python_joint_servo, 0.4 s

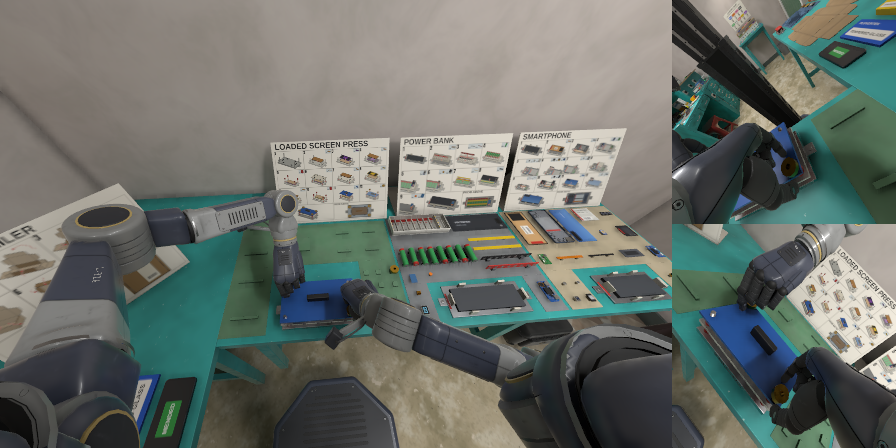R joints 71 34 -127 129 0 -80 49, 322 -64 74, 0 1 -100, 95 31 0, 21, tips 14 22 124, 15 72 125, 6 44 73, -10 41 64, -22 39 58. L joints 20 80 -107 68 115 -94 -131, 407 106 74, 0 0 -100, 100 5 0, 23, tips 14 -21 124, 15 -75 125, 6 -44 75, -10 -40 66, -21 -39 60. Torso joints 611. Base. Camera 111 -7 667, 65 -5 -76, -8 -100 0
right.servo_j([1.244, 0.598, -2.213, 2.251, 0.001, -1.399, 0.858])
right.gripper.move(0.021)
right.move_thumb(0.014, 0.022, 0.124)
right.move_index(0.015, 0.072, 0.125)
right.move_middle(0.006, 0.044, 0.073)
right.move_ring(-0.010, 0.041, 0.064)
right.move_little(-0.022, 0.039, 0.058)
left.servo_j([0.343, 1.390, -1.863, 1.182, 2.008, -1.646, -2.282])
left.gripper.move(0.023)
left.move_thumb(0.014, -0.021, 0.124)
left.move_index(0.015, -0.075, 0.125)
left.move_middle(0.006, -0.044, 0.075)
left.move_ring(-0.010, -0.040, 0.066)
left.move_little(-0.021, -0.039, 0.060)
torso.move(0.611)
base.move(0.000, 0.000, 0.000)

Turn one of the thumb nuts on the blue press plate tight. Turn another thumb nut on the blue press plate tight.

right.servo_j([1.252, 0.606, -2.224, 2.256, 0.000, -1.396, 0.864])
right.move_thumb(0.014, 0.021, 0.124)
right.move_middle(0.006, 0.044, 0.074)
right.move_ring(-0.010, 0.040, 0.066)
right.move_little(-0.021, 0.039, 0.059)
left.servo_j([0.343, 1.390, -1.863, 1.183, 2.007, -1.645, -2.282])
left.gripper.move(0.022)
left.move_thumb(0.014, -0.020, 0.124)
left.move_index(0.015, -0.074, 0.125)
left.move_little(-0.021, -0.039, 0.059)
